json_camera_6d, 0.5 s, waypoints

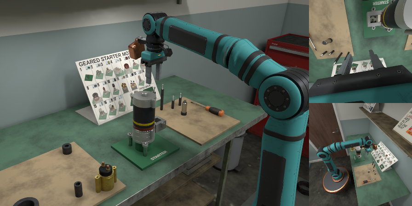R -5 -99 1157, -4 90 43, -63 31 -71, 50. Base. Camera 654, 4 -90 -44
{"arm": {"position": [-0.005, -0.099, 1.157], "rotation": [0.772, 0.303, -0.558, -0.634, 0.312, -0.708], "gripper": 0.050}, "base": [0.000, 0.000, 0.000]}

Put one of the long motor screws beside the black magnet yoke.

{"arm": {"position": [0.001, -0.111, 1.300], "rotation": [0.541, 0.383, -0.749, -0.840, 0.204, -0.503], "gripper": 0.050}, "base": [0.000, 0.000, 0.000]}
